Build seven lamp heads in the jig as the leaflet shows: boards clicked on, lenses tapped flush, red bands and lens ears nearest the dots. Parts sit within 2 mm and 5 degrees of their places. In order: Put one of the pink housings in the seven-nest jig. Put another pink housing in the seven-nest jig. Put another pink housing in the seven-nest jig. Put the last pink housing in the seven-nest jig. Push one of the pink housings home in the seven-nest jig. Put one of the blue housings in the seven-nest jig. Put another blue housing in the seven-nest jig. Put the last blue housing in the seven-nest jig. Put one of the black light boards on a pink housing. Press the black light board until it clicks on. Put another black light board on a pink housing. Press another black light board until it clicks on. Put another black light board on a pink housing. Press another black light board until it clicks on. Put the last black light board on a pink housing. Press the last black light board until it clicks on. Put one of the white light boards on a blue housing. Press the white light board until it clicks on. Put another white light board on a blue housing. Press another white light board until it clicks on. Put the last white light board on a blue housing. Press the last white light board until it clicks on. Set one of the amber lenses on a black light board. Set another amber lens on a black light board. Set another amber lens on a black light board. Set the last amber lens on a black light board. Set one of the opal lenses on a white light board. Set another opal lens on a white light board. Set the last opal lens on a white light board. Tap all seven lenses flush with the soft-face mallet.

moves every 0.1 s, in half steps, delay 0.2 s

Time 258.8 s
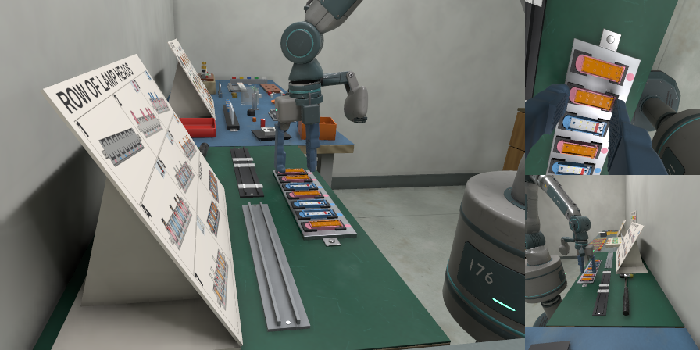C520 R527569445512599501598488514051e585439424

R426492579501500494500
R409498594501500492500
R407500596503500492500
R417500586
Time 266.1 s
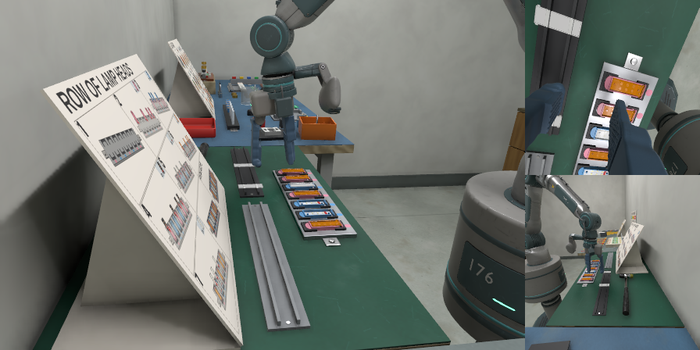C520 R511566452518598501597482514056e572449430

R461510543502500500500
R483514519
R496512504
hold
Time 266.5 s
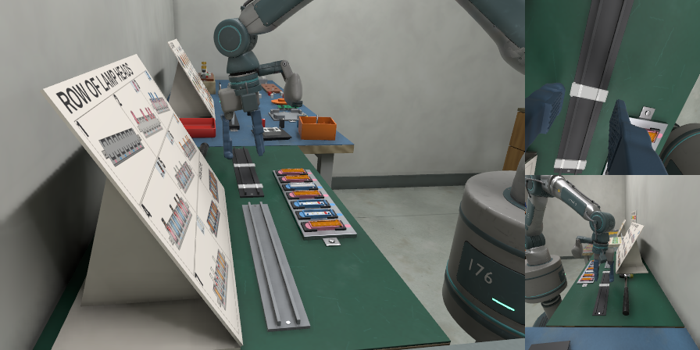C520 R498568465520598501597480514056e564459435

hold
hold
R502506498
R502516498
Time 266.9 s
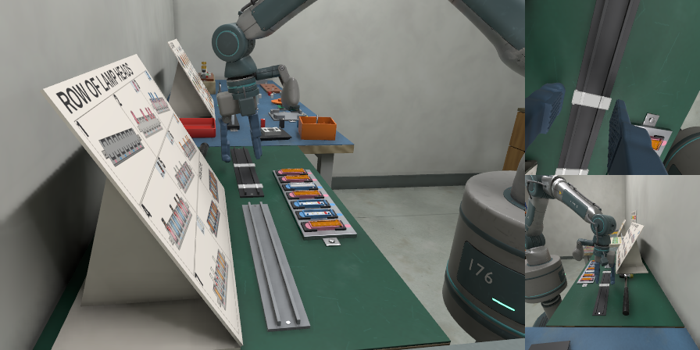C520 R498570465520598502597480514056e564459435

R504522498
R504520500
R502510500
hold
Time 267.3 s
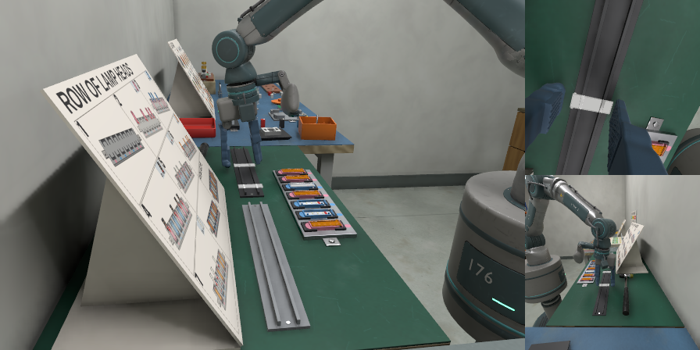C520 R498573465520598502597480514056e563460436

hold
R502496498500500500490
hold
hold
hold
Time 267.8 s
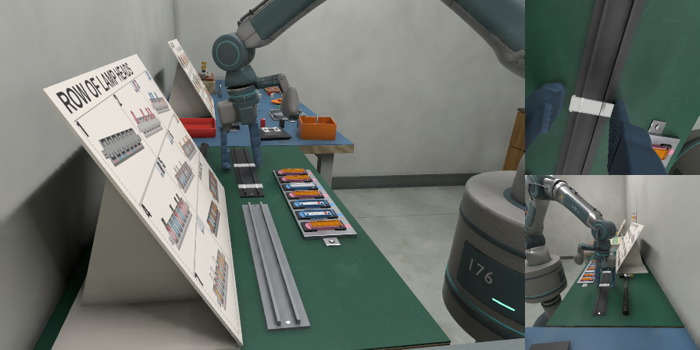C520 R498574465520598502597480514053e562461436

hold
R504492500
R504486500
R502482500
R502484498
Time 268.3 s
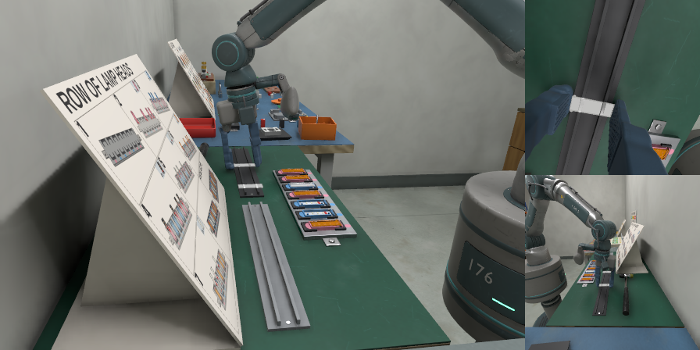C520 R498574465520598502597480514048e563460436

R502488498
hold
hold
hold
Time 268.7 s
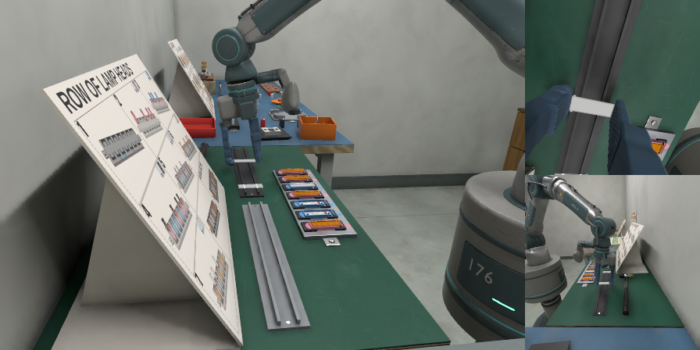C520 R498571465520598502597480514048e563460435

R502484498
R502474498500506500500
R505476490502528500500
R509490482500556500500
R516496468500584502500
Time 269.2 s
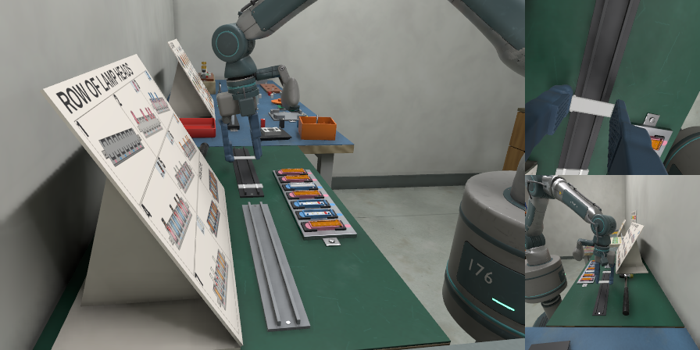C520 R498568465520598502597480511048e564458435

R521496457500606502500
R526496442501614504500
R530496429501616502500
R535496415501616502500
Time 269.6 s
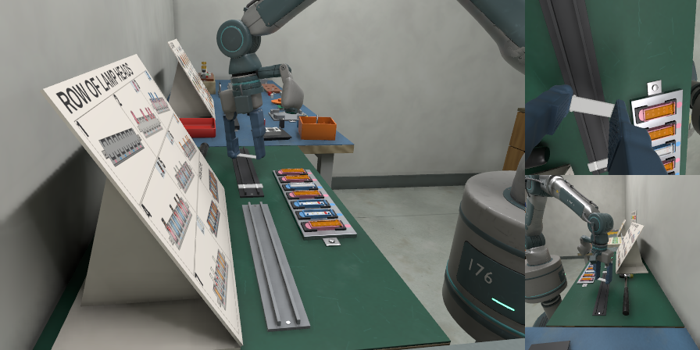C520 R500568459518598493589481459048e567456435

R538496405502616501500
R541496402501616503500
R541496403501616502500
R540496408502616500500
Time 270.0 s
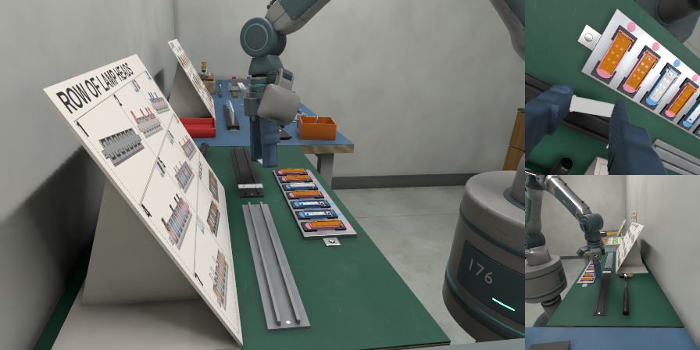C520 R507568442506599485530484406048e575446429

R536496413500616500500
R530496428500612500500
R524498441499608498500
R520498455500602497500
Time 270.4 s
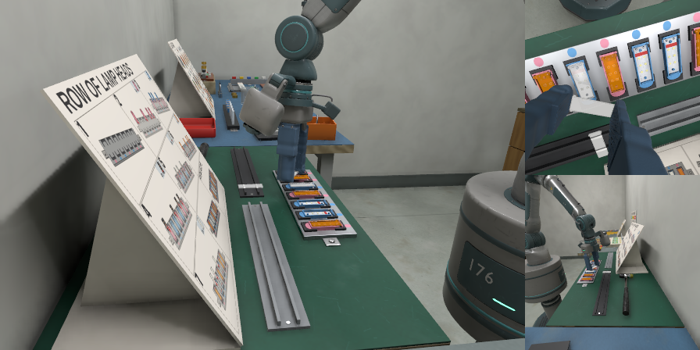C520 R515568421493599489442487420048e588436416

R517498465501596498500
R511500476500568500500
R505508487500536500500
R503520496
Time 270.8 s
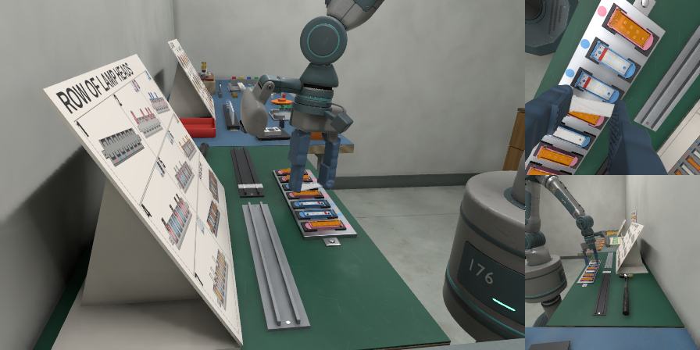C520 R519568413489599497403488477048e592434411

R502526500500504500500
R504520500
R504506500
hold
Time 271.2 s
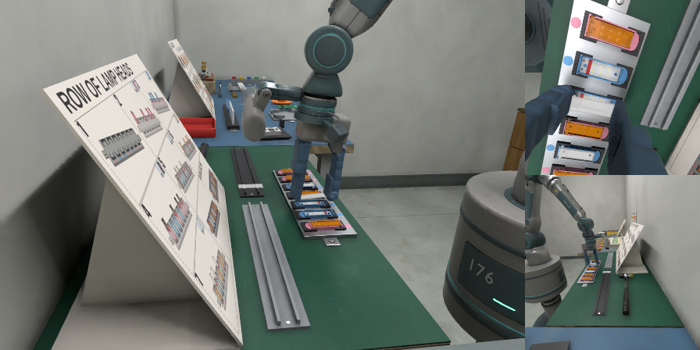C520 R519572412489599498402489486048e589435411

hold
R502498498500500500503
hold
R502496498
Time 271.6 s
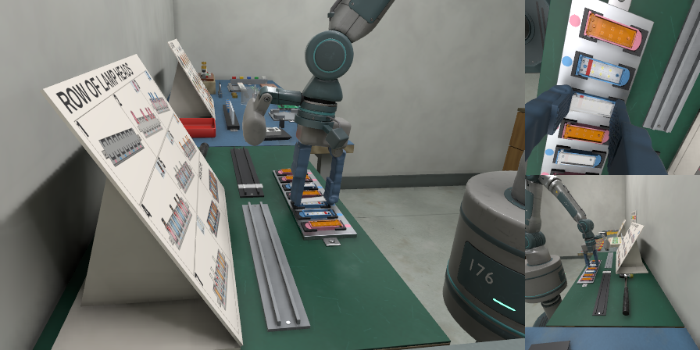C520 R519573412489599498402489486048e588436411

R502484500
R502470500
R502472500
hold
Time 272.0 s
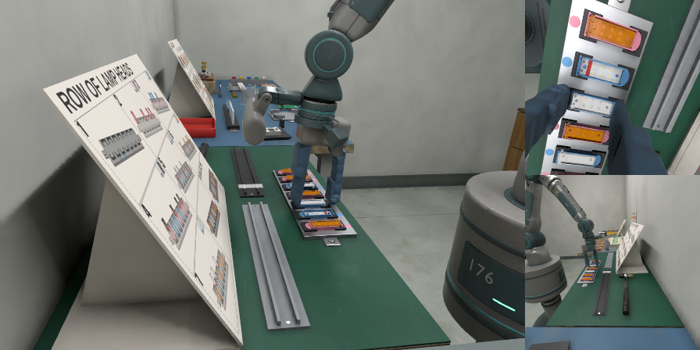C520 R519572412489599498402489487051e589435411

hold
hold
R500488500500484500503
R500480504500464500500
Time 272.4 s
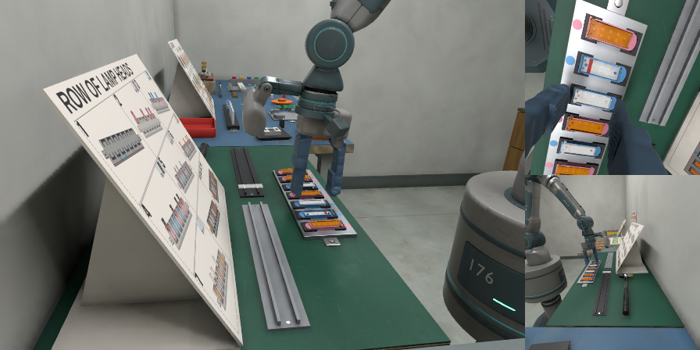C520 R519569412489599498402489487051e591434411

R495482509500436502500
R491492512500412502500
R488498517497398501500
R486498522497394501500
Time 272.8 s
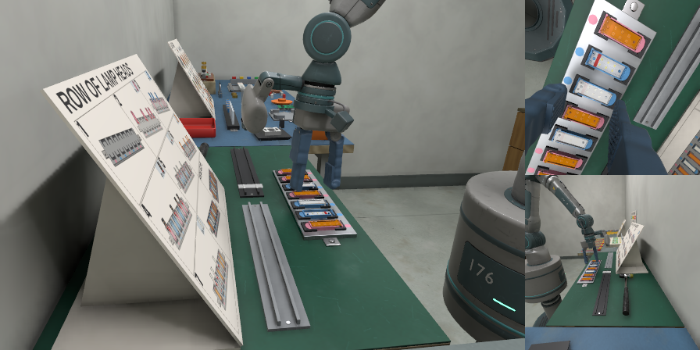C520 R519566413489599495408488463054e592434412

R481496526497392503500
R477496529497392503500
R477498533498394501500
R475498535498394501500
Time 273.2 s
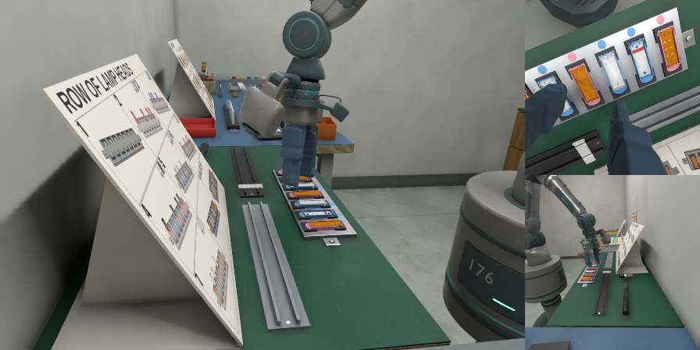C520 R514566418496599486467486407054e585438417

R476498535498392500500
R475498534498392498500
R477498531499394498500
R480498528498394499500
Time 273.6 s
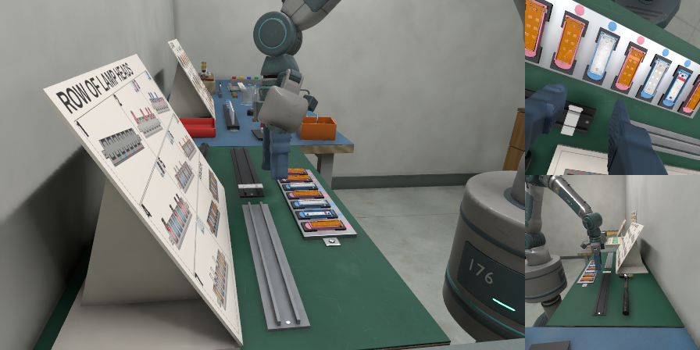C520 R509566425508599485541483410054e576444421

R483498522498394499500
R488498519500396497500
R489500513502404499500
R495502508502418499500
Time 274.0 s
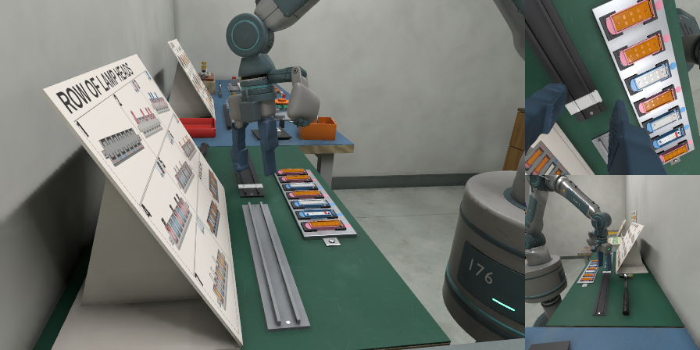C520 R505566431517598491588481456054e571448422

R497508505500446500500
R500516502500474500500
R502512502
hold
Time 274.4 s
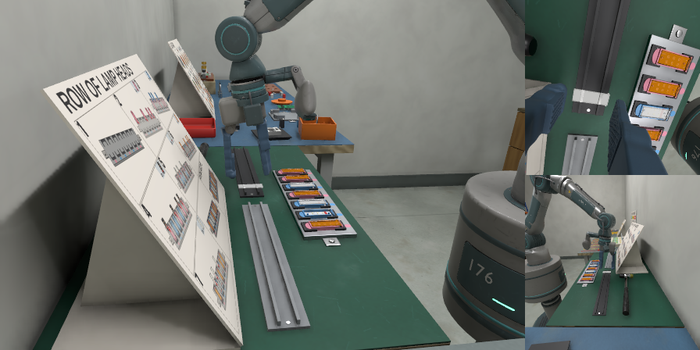C520 R503568433520598502597480513054e568451420

hold
R502498498500500500500
R502498498
R502500498
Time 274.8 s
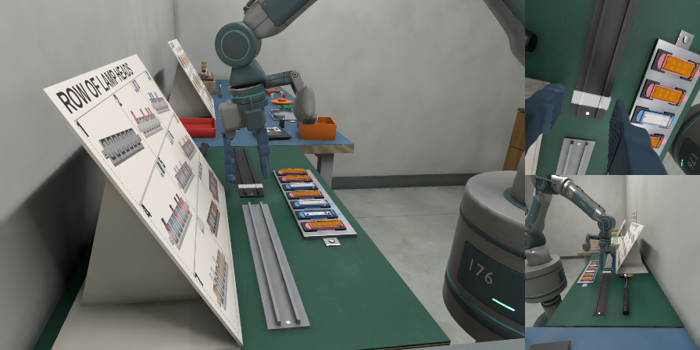C520 R503569433520598502597480514054e567451420

R502506498
R502516498
R502520500
R504520500
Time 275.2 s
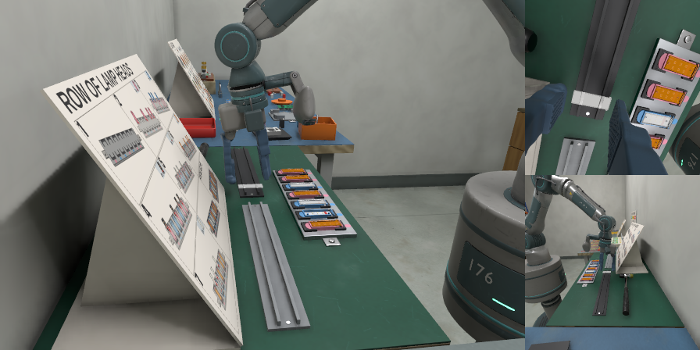C520 R503571433520598502597480514054e566452420

R504512500
hold
hold
R502496498500500500493
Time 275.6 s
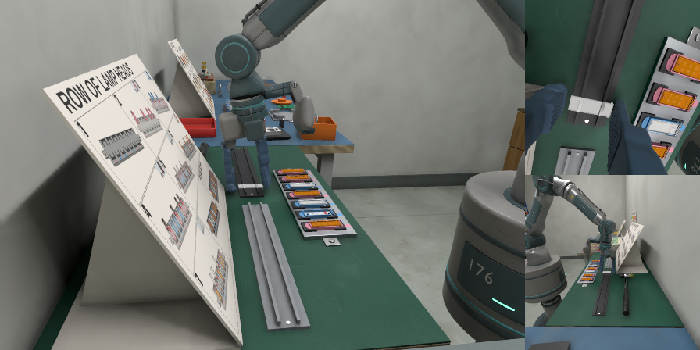C520 R503574433520598502597480514054e565453420

hold
hold
hold
hold
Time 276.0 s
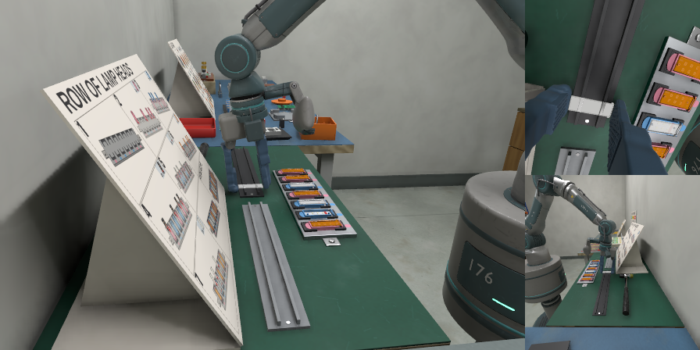C520 R503574433520598502597479514049e565453420

R502492500
R502486500
R502482500
R502482498
hold
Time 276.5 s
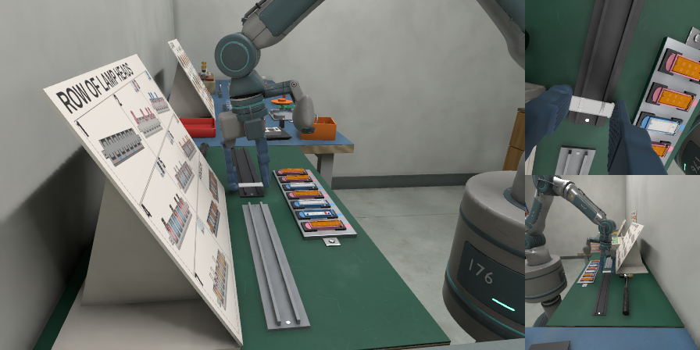C520 R503573433520598502597480514049e566453420

hold
hold
hold
R502484500
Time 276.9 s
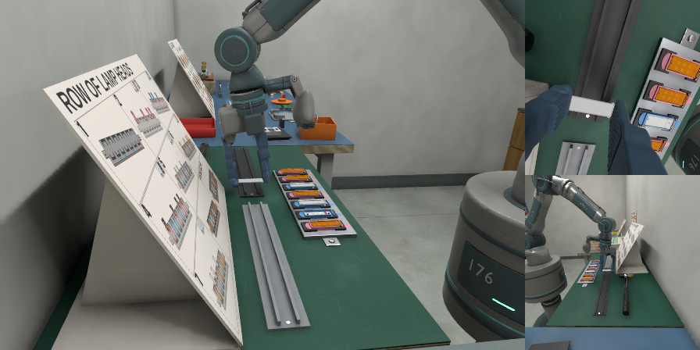C520 R503571433520598502597480514049e566452420

R506472496
R519476483502500502500
R538488464500500504500
R562496438500500504500
R584496420500500506500
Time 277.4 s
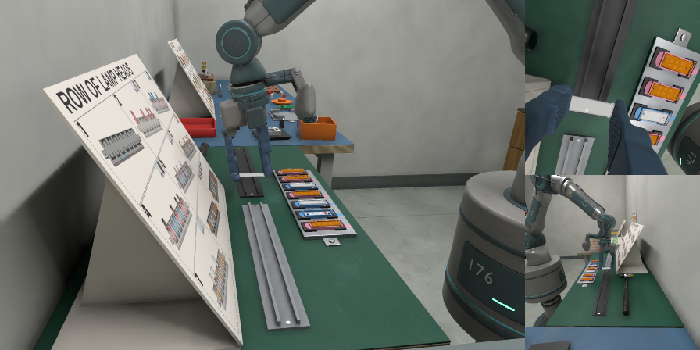C520 R504568432520598502597480514049e569450419

R597496405500500506500
R600496406498500506500
R583496419498500504500
R564498439498500504500
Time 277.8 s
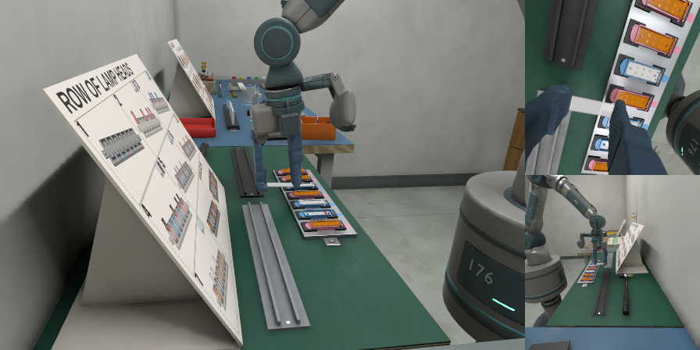C520 R519568417516599503598484514049e580440412

R537506465
R518514484
R504522496
R502522500
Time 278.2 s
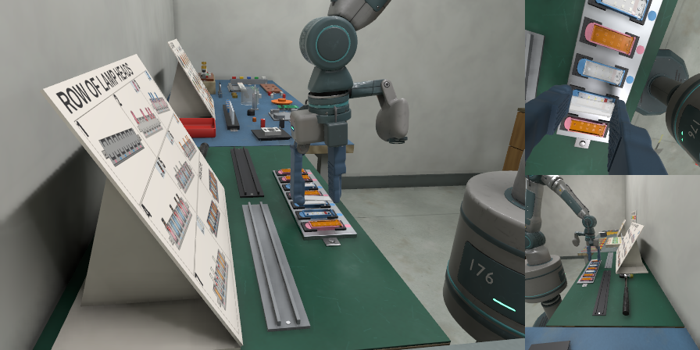C520 R533568404512599502598488514049e590435406

R502514500
hold
hold
hold
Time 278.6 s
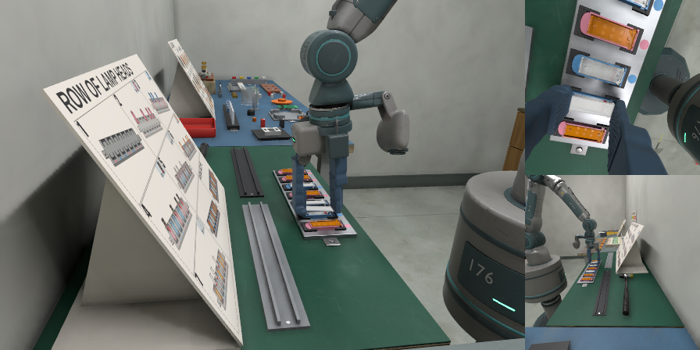C520 R533573403513599502598487514049e587436406

R502498500
R500500500
hold
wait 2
R504496498
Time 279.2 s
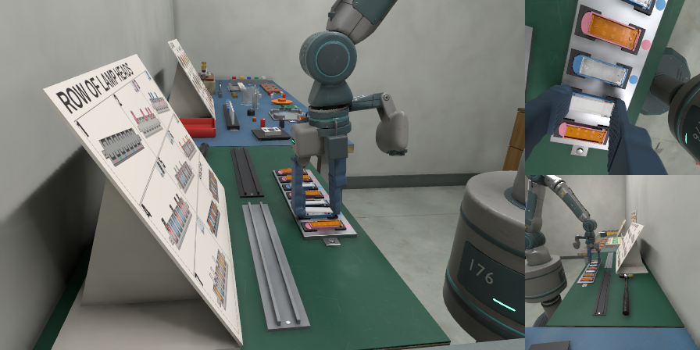C520 R533573403513599502598487514049e587437406

R504496498500502500500
hold
hold
R502498500500500500503
hold
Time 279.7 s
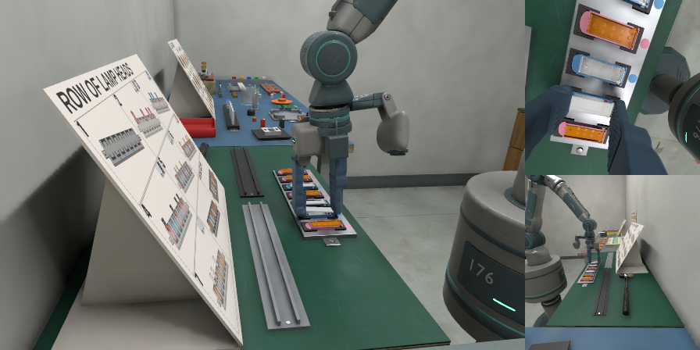C520 R533573403513599501598487514049e587436406

R502494500
R502482500
R502470500
R502476500
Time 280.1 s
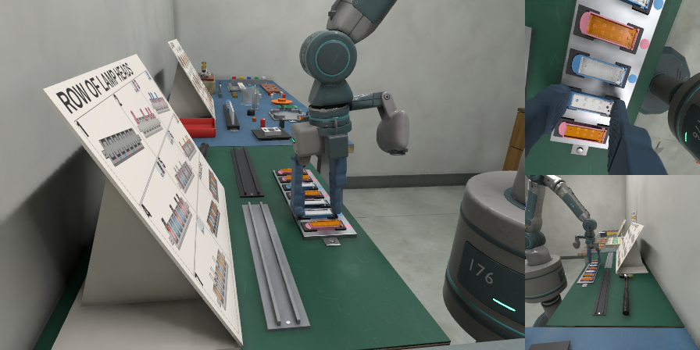C520 R533572403513599501598487514052e587436406

hold
R502498498
hold
hold
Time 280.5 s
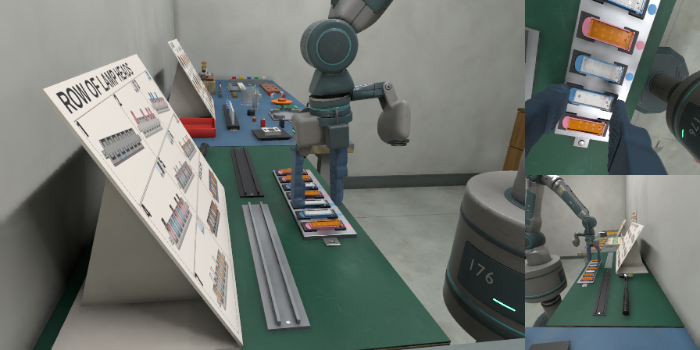C520 R533569403513599501598487514052e590435406

hold
R492482521500500500474
R478470548
R458474593500502502500
R441488623502504500500
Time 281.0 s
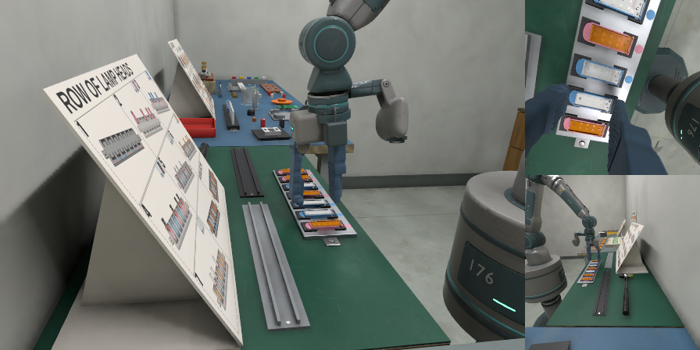C520 R532567406513599501598487513047e590435407

R422496636502506500500
R408498627502506500500
R393500607502508502500
R375500586502508502500
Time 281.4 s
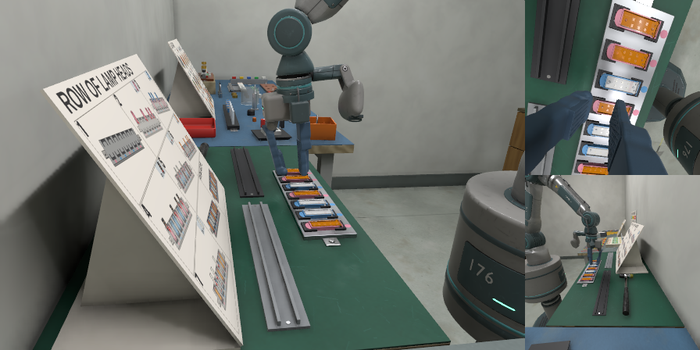C520 R518565430513599500599487511026e584438416

R356498561502506502500
R343498541502506502500
R352502524
R374506514502502502500
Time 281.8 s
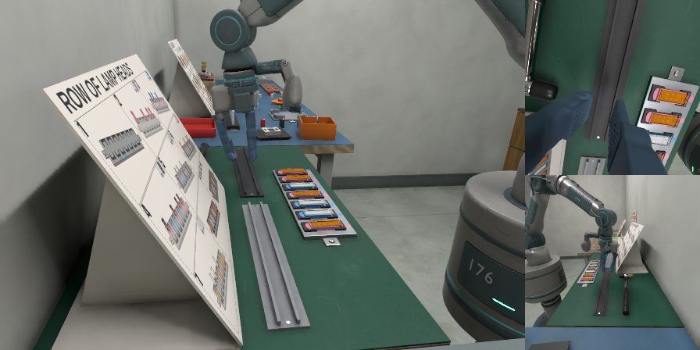C520 R491564447514599500599486506026e567453426

R418512507
R458518502
R488512498
hold
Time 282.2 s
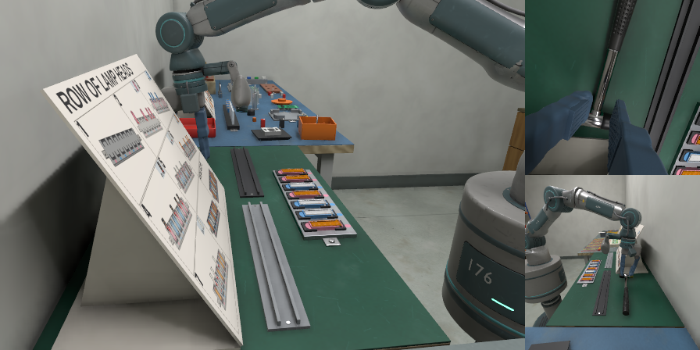C520 R469567450514599500599486504026e550475429

hold
R502498498
R502500498
R504506498
